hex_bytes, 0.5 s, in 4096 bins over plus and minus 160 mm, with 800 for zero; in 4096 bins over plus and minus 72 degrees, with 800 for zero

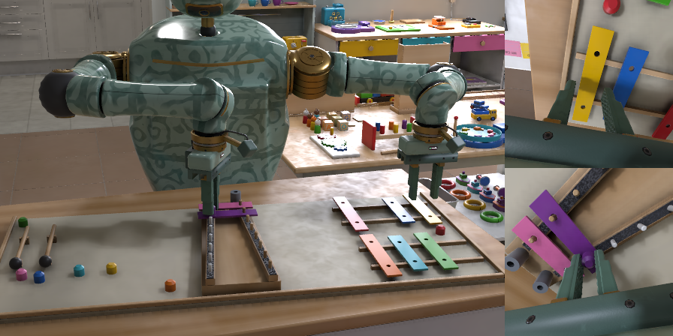R -78 532 1224, 0 100 0, -30 0 -95, 17. L 358 542 1317, 0 100 0, -99 0 -16, 36. Base. Camera 1456, 0 35 94, 100 0 0

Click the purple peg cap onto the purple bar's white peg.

800800800800800800B5B7FC80A941800800800ACE800800800
